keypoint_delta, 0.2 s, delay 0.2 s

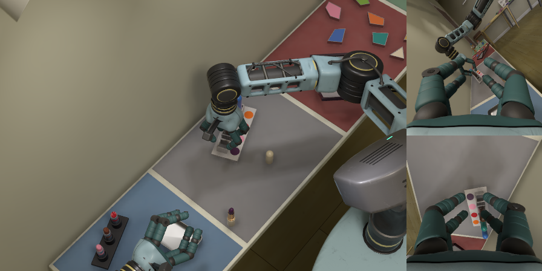R 1 1390 871, 0 100 1, -88 0 48, 29, tips 19 -23 131, 19 23 131, -19 20 131, -19 -20 131. L -85 1279 584, 67 0 74, 52 71 -47, 32, tips 19 24 131, 19 -24 131, -19 -24 130, -19 24 131. Base. Camera 2288, -3 85 53, 100 4 0

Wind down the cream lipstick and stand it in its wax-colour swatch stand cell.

R518500368507499539491500458t500499500i500501500m500501500r500498501 L500500500502503498497497502t500499500i500501500m500500500r500500500 B500500500
